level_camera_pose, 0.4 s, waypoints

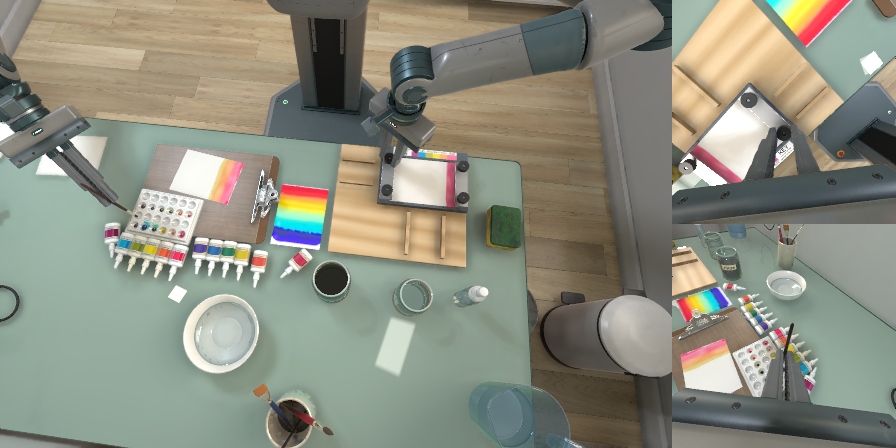R -457 629 267, 42 73 -53, -78 0 -62, 5. L 119 714 403, -1 100 0, -72 -1 69, 25. Base. Camera 770, -1 95 32, 100 1 0
R386657317542573447422500438005 L530678351499600500428499569025 B500500500

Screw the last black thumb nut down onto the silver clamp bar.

R386657317541574447422500438000 L530678351500600500406500466040
